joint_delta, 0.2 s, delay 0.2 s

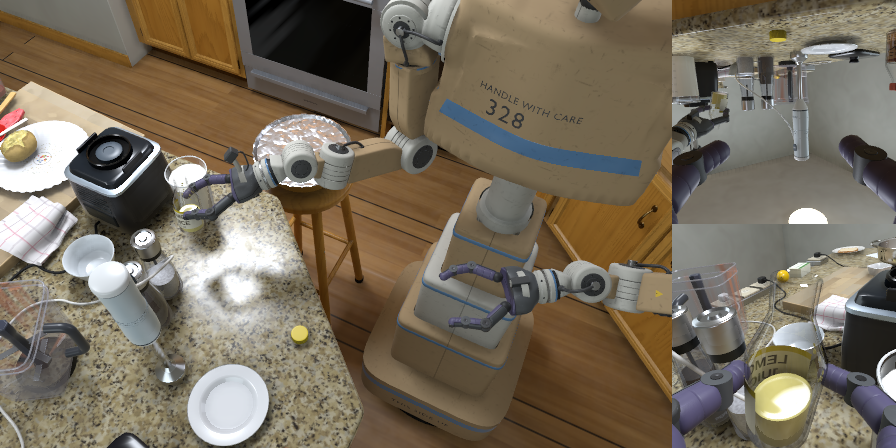R joints 3 -12 29 117 25 -32 80, 409 -567 178, 64 -72 -25, -76 -62 -18, 46, tips 0 -31 145, 0 31 146. L joints 59 30 -122 111 40 -17 -40, 362 -31 155, 49 -86 -18, 87 49 0, 76, tips 0 47 146, 0 -46 147. Torso joints 655. Camera 865 -18 1024, -52 -26 -81, -45 90 0

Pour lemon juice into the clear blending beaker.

R500500500501500500500485t500535485i500452475 L500500500500500500500499t500500500i500500500
